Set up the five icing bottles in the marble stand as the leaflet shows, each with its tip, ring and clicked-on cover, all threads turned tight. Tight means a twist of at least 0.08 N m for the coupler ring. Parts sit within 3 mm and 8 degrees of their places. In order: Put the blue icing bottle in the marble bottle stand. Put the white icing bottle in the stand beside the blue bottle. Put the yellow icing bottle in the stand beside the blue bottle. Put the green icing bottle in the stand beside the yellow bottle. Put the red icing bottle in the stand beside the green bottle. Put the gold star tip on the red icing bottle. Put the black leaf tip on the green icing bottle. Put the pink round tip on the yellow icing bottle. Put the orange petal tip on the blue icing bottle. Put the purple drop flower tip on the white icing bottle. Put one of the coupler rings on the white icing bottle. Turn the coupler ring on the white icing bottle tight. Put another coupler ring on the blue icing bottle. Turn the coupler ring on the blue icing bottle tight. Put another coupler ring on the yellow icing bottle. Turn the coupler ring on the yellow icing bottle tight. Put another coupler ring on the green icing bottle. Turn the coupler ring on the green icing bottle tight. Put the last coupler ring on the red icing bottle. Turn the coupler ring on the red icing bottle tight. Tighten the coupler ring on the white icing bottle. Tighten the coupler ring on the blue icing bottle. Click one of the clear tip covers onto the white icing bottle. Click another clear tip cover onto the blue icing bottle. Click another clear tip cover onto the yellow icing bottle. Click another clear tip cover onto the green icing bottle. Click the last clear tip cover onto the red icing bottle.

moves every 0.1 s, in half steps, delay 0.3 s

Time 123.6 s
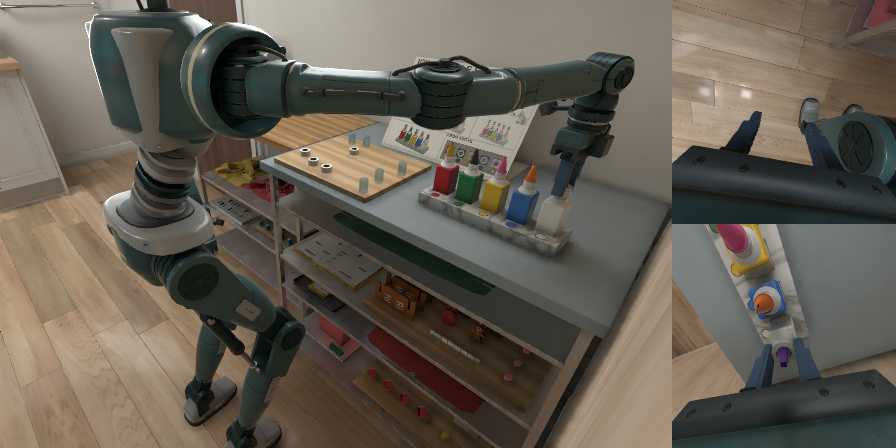C532 R609582416499600501586500551029e536533398 L387713524500600500570500429061e365590546

R500500500500608500500
R498500501499606498500
R498500501499608498500
R500500500500608500500
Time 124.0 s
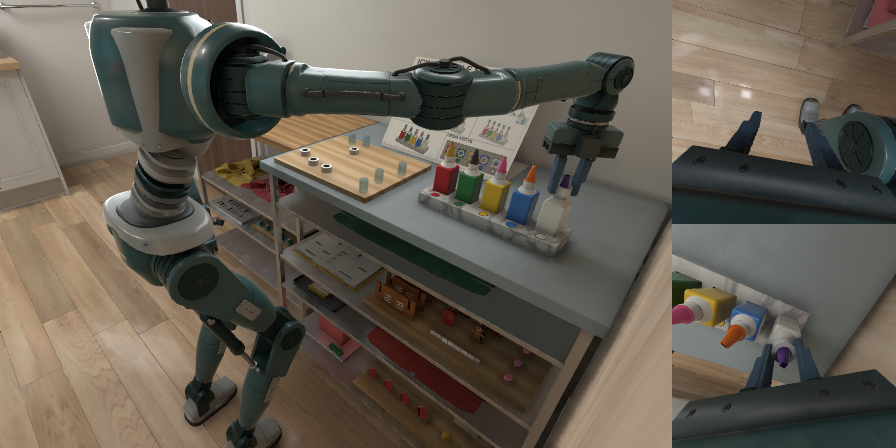C532 R609582416499600500593501463029e536533398 L387713524500600500570500429061e365590546

R500500500500608500500
R500500500500608500500
R500500500500606500500
R500500500497608499500
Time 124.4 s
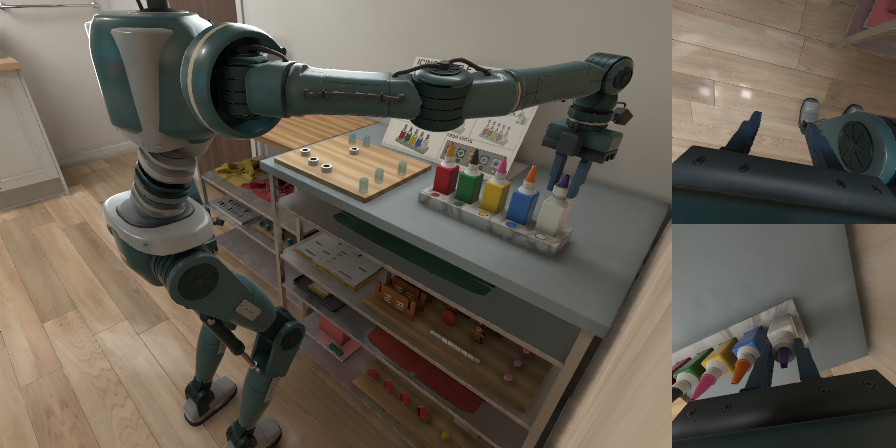C532 R609582416500600500545500411029e536534397 L387713524500600500570500429061e365590546

R498500501497608499500
R498500501500608500500
R500502500500606500500
R500500500500608500500
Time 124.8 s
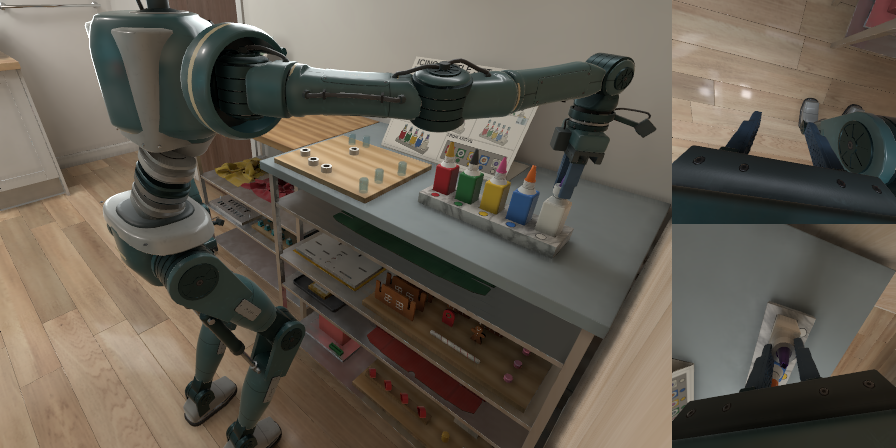C532 R609582416500600500465500406029e536534398 L387713524500600500570500429061e365590546

R500500500498606501500
R500500500498606501500
R498500501499606498500
R498500501499608498500
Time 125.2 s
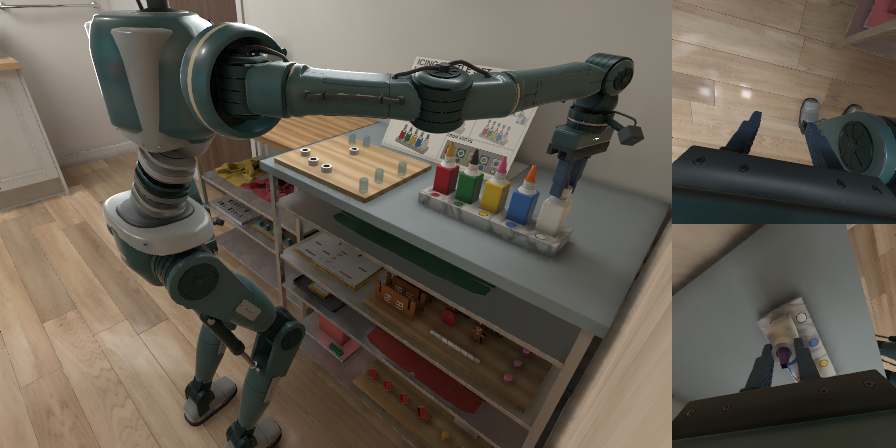C532 R609582416500600501404500472029e536534398 L387714524500600500570500429061e365590546

R500500500500604500500
R500500500500580500500
R498500501500554500510
R498500501500528500507
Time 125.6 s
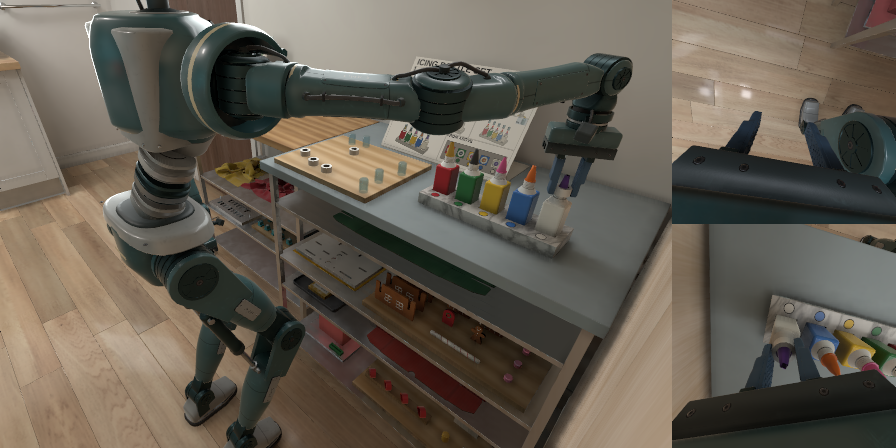C532 R609582416500600500409500542029e536535397 L387713524500600500570500429061e365590546

hold
hold
hold
hold
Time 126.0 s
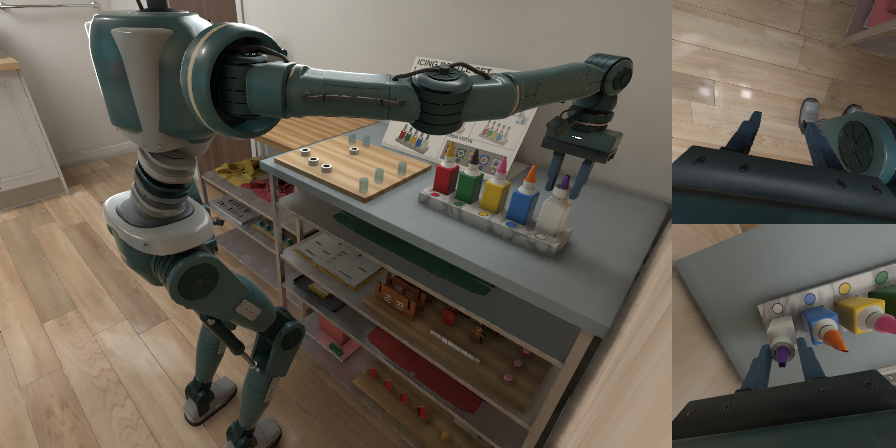C532 R609582416500600500436500577036e536535398 L387713524500600500570500429061e365590546

R500500500501456502500
R500500500501412502500
R500500500502396499500
R501500497502394499500
R500500500501396502500e500492500
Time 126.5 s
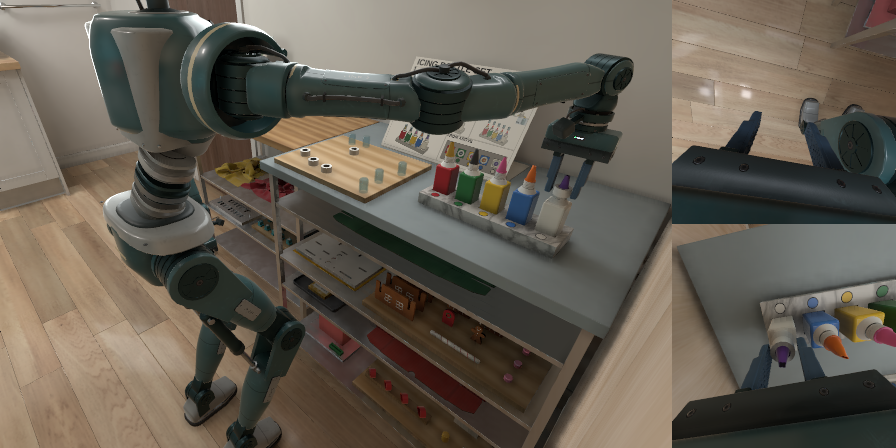C532 R609582416499600500420499560036e536535398 L387714524500600500570500429061e365590546

R501500502501394502500
R501500502500394500500
R500500500500396500500
R499500498500396500500
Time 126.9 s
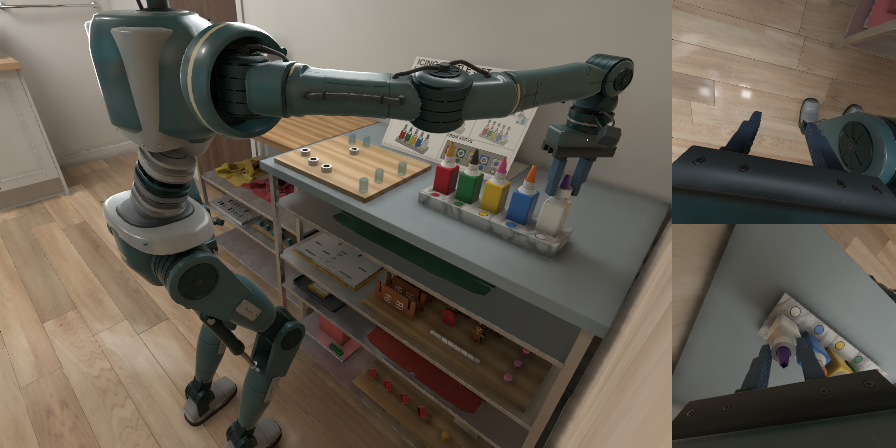C532 R609582416499600500401499484036e536534397 L387713524500600500570500429061e365590546

R500500500501396502500
R500500500501394502500
R501500502503394501500
R500500500502394499500
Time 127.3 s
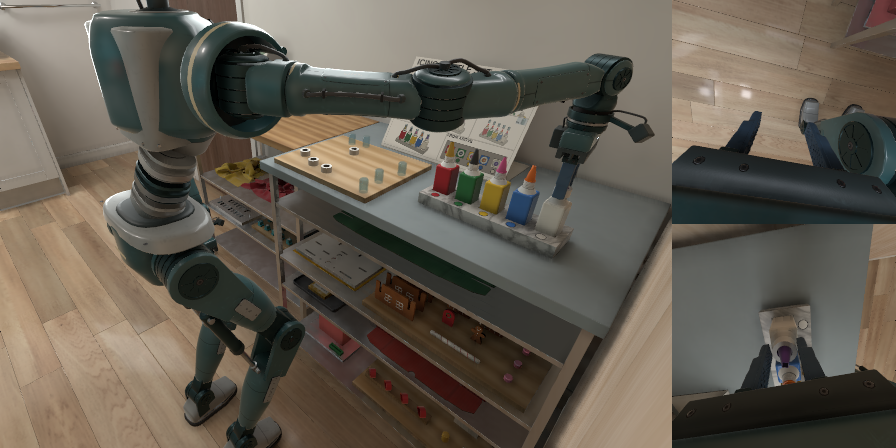C532 R609583416500600500443500418036e536534397 L387714524500600500570500429061e365590546

R500500500500394500500
R499500498500394500500
R500500500501394502500
R500500500501394502500
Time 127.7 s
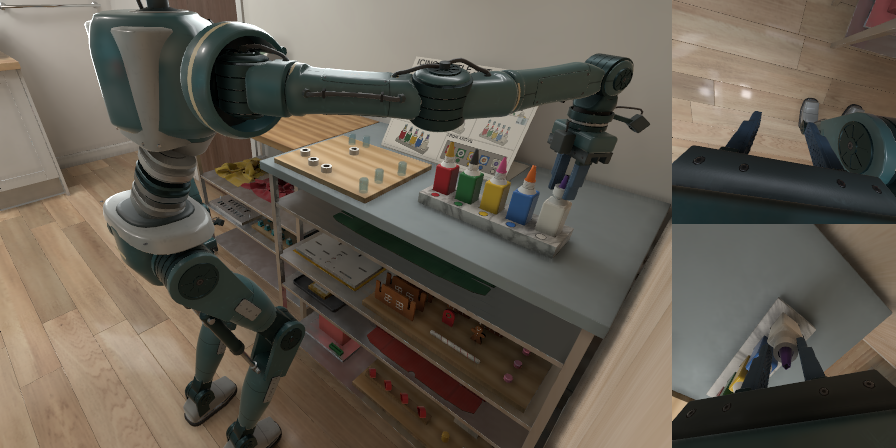C532 R609583416500600501520501402036e536534397 L387713524500600500570500429061e365590546

R501500502500396500500
R500500500500394500500
R499500498501396502500
R500500500501394502500
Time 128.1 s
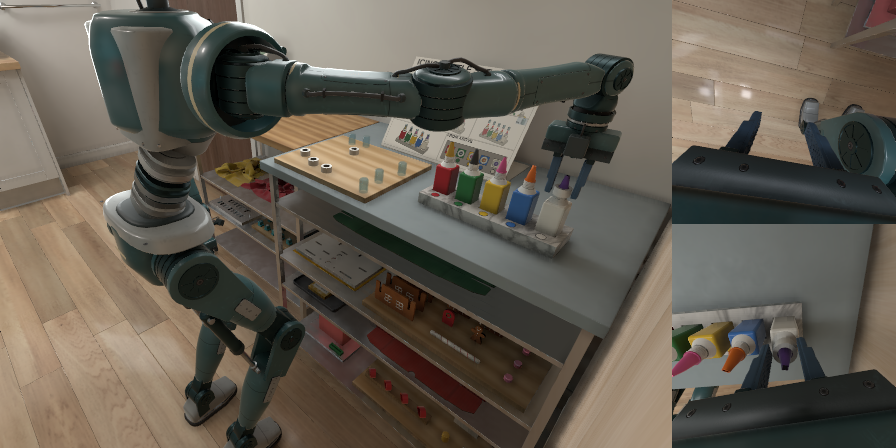C532 R609583416499600500585501447036e536534397 L387714524500600500570500429061e365590546

R500500500501394502500
R500500500501394502500
R500500500501396502500
R500500500502394499500
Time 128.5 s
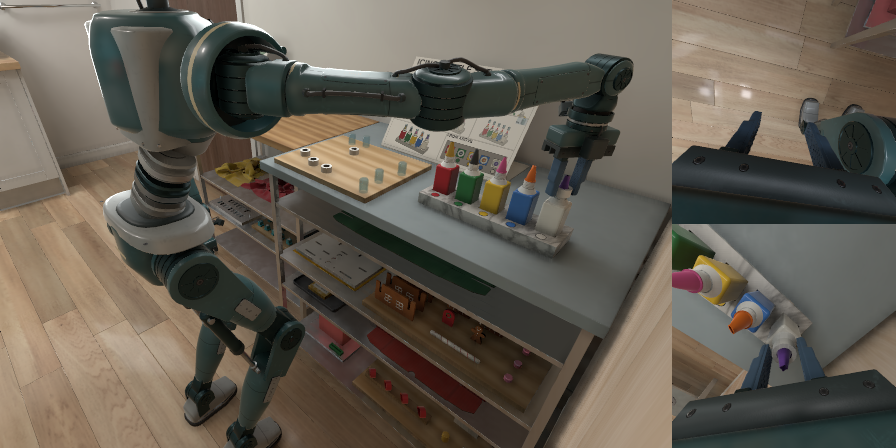C532 R609583416499600500594501534036e536534397 L387714524500600500570500429061e365590546

R500500500502398499500
R500500500501422502500
R500500500501448502500
R500500500500472500500
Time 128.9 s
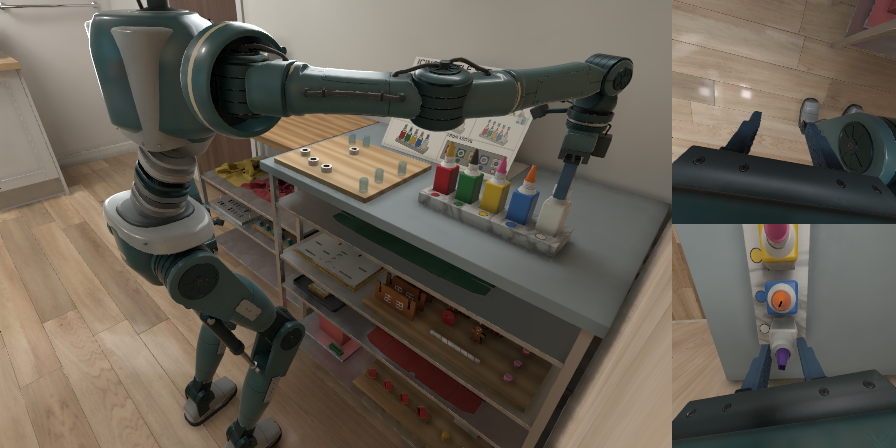C532 R609582416500600500550500587036e536533397 L387714524500600500570500429061e365590546

hold
hold
R500500500500500500496
hold
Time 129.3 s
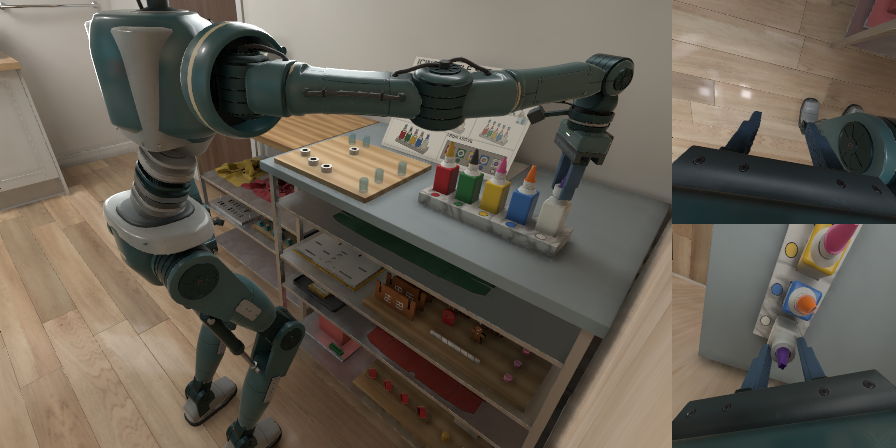C532 R609582416500600501518500598036e536533397 L387713524500600500570500429061e365590546

R500500500500500500496
hold
hold
hold
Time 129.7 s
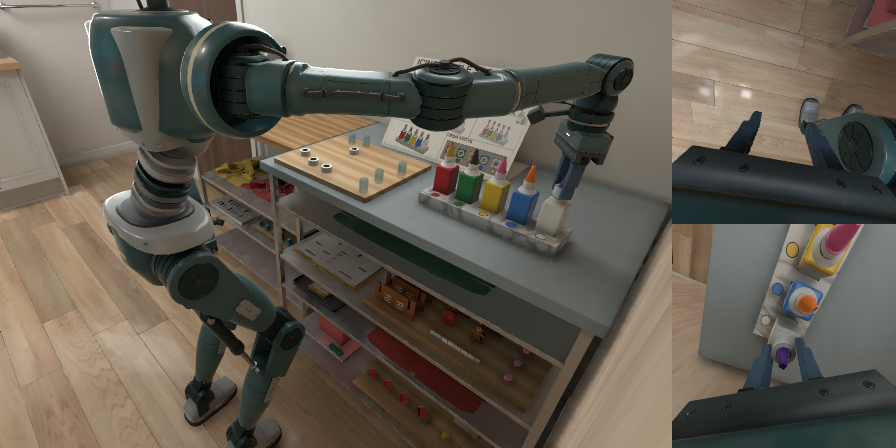C532 R609583416500600500518500598030e536533397 L387713524500600500570500429061e365590546

R501500502500502500496
hold
R500500500500500500500
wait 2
R500500500500544500500
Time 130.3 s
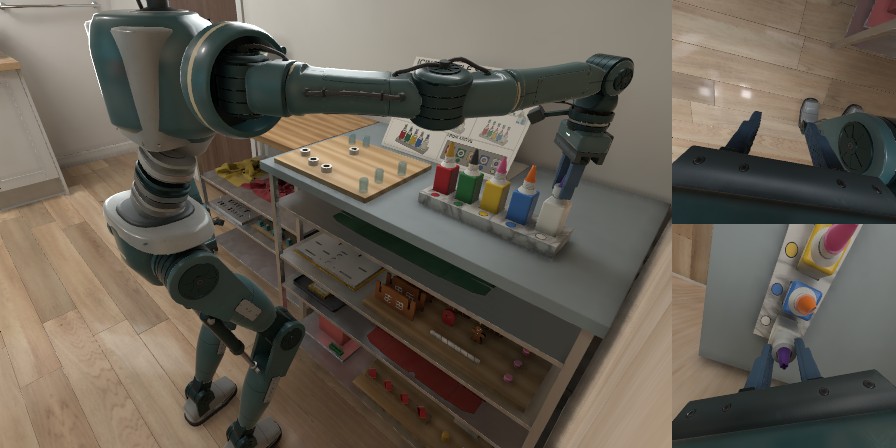C532 R609582416499600500518500598030e536533397 L387714524500600500570500429061e365590546

R500500500499590498500
R500500500499604498500
R500500500500604500500
R500500500500606500500
R500500500497606499500
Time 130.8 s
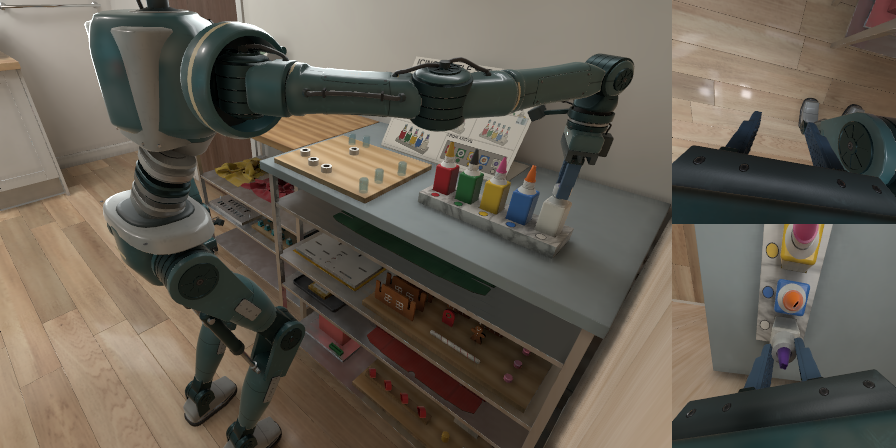C532 R609583416500600500550500587030e536534397 L387714524500600500570500429061e365590546

R500500500497606499500
R500500500500604500500
R500500500500604500500
R498500501499604498500
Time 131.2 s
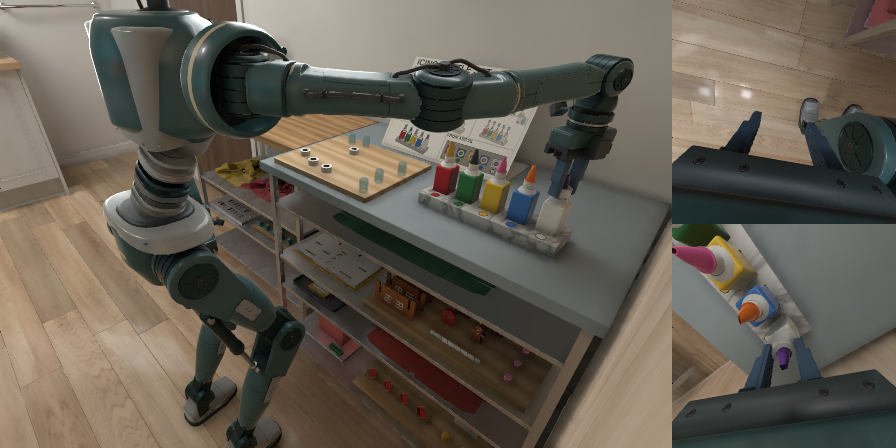C532 R609583416500600500597500524030e536534397 L387713524500600500570500429061e365590546

R498500501499606498500
R500500500500606500500
R500500500500606500500
R498500501500604500500e500494500 Le498500501
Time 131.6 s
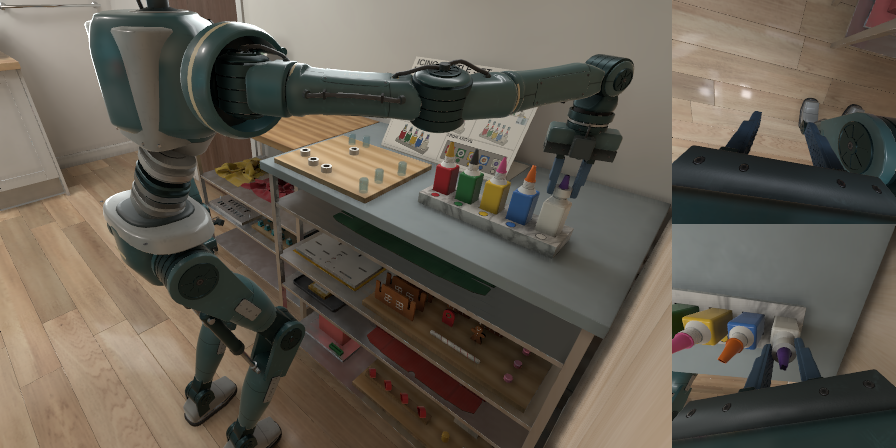C532 R609583416500600500585500448030e536534397 L387713524500600500570500429061e365590546

R498500501500604500500
R500500500500606500500
R500500500498608501500
R500500500498606501500
